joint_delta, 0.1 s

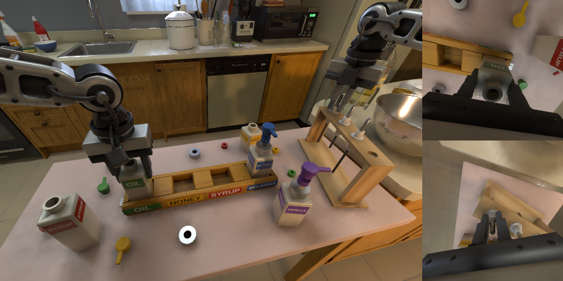R joints 114 59 -112 64 -78 94 63, 496 -471 171, 1 0 -100, -86 -50 0, 15. L joints 119 27 -122 106 -69 67 68, 414 101 103, 0 0 -100, -1 100 0, 52. Torso joints 401. Base. Camera 123 -18 424, 75 -16 -64, -21 -98 0

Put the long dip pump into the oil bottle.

R500500500500500500500496 L500500500500500500500518 B500500500
